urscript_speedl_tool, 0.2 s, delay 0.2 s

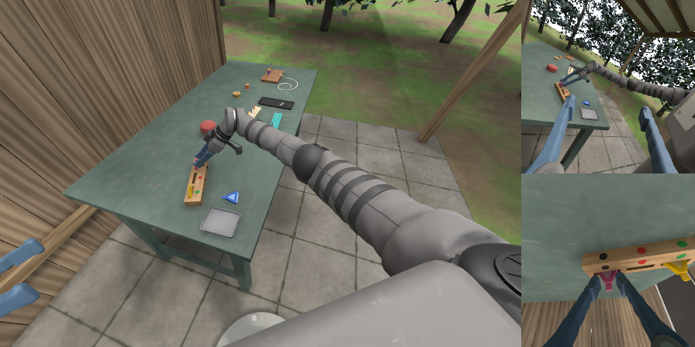R -255 565 590, -66 75 -2, 5 2 -100, 30. L -377 338 101, 68 7 73, 70 -36 -62, 124. Camera 625, 0 74 67, 100 0 0

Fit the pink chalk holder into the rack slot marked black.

speedl(in_tool([-0.054, 0.000, -0.147, 0.00, 0.00, 0.00]), a=5) # right
rq_move(164) # right
speedl(in_tool([0.000, 0.000, 0.000, 0.00, 0.00, 0.00]), a=5) # left
rq_move(0) # left
